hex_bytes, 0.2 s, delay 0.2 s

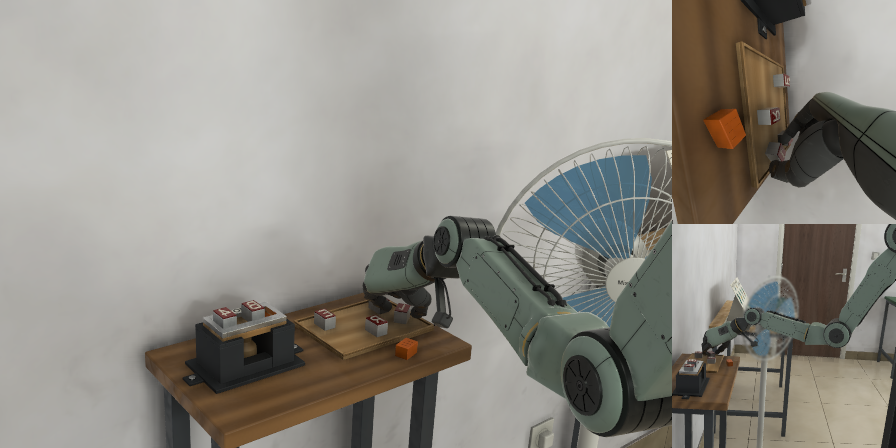R 127 530 1147, 24 75 61, -92 -3 39, 19, tips 20 30 148, 20 82 150, 8 53 89, -14 49 79. Camera 563, 1 32 95, 100 -3 0

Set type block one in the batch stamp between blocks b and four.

8017FB805800800800D6E7FF7EA80D80180B80580280380C8007F3803
